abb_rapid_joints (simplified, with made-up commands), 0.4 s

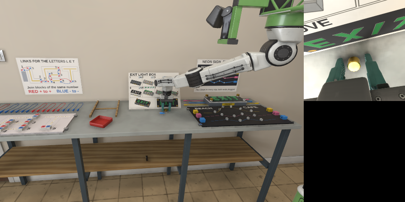R joints -70 66 88 45 -71 -75 26, 783 398 14, 0 0 -100, -5 -100 0, 42. Torso joints 548. Base. Camera -380 633 537, 93 -10 -36, -10 -100 2
MoveAbsJ [-69.7,65.7,88.0,44.8,-71.0,-74.7,25.6], v10, fine, tool0;
g_MoveTo 42.1;
Set_torso [548.3];
Set_base [0.0,0.0,0.0];

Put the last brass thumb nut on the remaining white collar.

MoveAbsJ [-69.6,65.8,87.9,44.7,-71.0,-74.7,25.9], v10, fine, tool0;
g_MoveTo 0.3;
